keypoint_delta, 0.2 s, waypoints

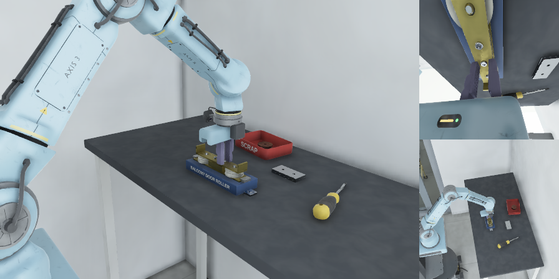R 46 351 864, 0 100 0, 73 0 69, 17. Base. Camera 412, 0 33 94, 100 -1 0

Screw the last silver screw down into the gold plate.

R493499503531501489470501512 B500500500
